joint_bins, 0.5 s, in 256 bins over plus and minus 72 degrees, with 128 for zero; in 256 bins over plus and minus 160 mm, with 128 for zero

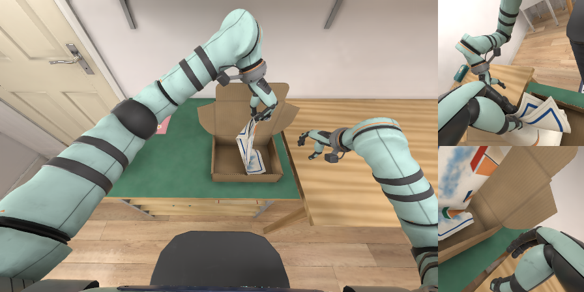R joints 16 51 2 129 83 -104 52, 435 -302 151, 0 0 -100, 96 26 0, 45, tips 12 11 105, 18 68 105, 3 69 106. L joints 88 12 -41 70 128 -116 -5, 458 -105 277, 5 10 -99, 42 90 11, 0, tips 11 -33 105, 19 -39 105, 4 -42 106. Torso joints 241. Base. Camera 139 -1 577, 59 1 -81, 2 -100 0

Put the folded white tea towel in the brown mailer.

128 128 128 128 128 128 128 144 128 128 128 128 128 128 128 128 128 108 142 124 153 112 138 139 0 128 128 128 128 128 128 128 128 128 128 128 128 128
